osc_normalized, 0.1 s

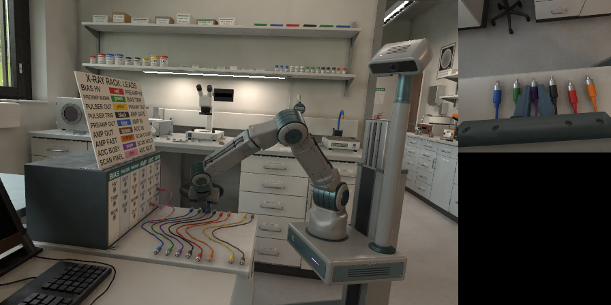R 523 -136 17, -21 -57 -79, -94 35 0, 12. Base. Camera 711 1079 439, -21 -97 -15, -98 21 6

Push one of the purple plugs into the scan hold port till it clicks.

[0.000, 0.000, 0.013, 0.001, -0.001, 0.007, 1.00, 0.000, 0.000, 0.000]
